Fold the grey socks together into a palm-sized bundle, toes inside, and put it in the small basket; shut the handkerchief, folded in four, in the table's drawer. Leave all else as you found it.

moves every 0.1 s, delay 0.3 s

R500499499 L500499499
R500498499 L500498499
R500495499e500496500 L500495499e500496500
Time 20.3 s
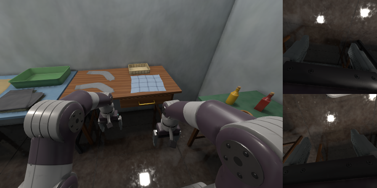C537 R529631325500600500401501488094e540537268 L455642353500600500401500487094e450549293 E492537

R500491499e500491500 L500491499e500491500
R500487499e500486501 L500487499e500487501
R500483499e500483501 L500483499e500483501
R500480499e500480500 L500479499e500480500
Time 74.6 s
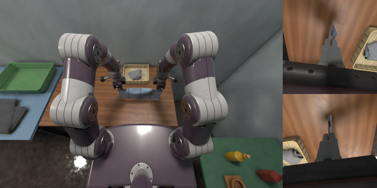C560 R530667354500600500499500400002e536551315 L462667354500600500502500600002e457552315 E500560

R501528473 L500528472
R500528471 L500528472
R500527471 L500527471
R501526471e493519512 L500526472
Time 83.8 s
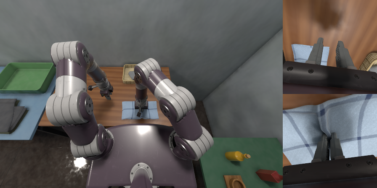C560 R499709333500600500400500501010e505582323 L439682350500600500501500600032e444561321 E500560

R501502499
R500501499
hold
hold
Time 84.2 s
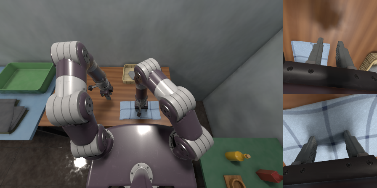C560 R499709333500600500400500501065e505582323 L439682350500600500501500600032e443560321 E500560

R500503499500500500490
R499506499500500500490
R499506498
R500506498500500500503
hold
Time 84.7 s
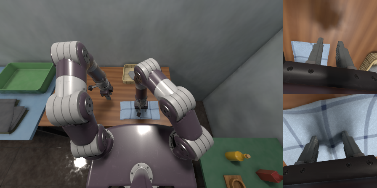C560 R499709334500600500400500501056e505582323 L439681350500600500501500600032e443560321 E500560

hold
hold
hold
R501507498500500500490
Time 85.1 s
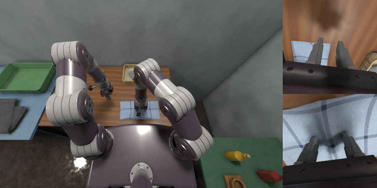C560 R498709334500600500400500501058e505582323 L439682350500600500501500600032e443561321 E500560

R501507498500500500490
R501506498500500500490
R501505498500500500490
R501505498500500500490
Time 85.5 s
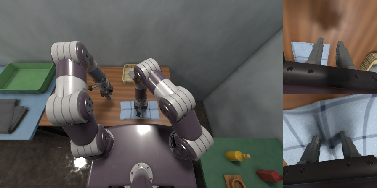C560 R498709334500600500400500501049e504582323 L439682350500600500501500600032e443561321 E500560

R501504498500500500490
R502504498500500500490
R502504498500500500490
R502504498500500500490
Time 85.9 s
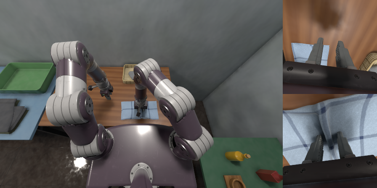C560 R498709334500600500400500501035e504582323 L439682350500600500501500600032e444561321 E500560

R501504498500500500490
R501504499500500500491
R501504499500500500493
R501503499
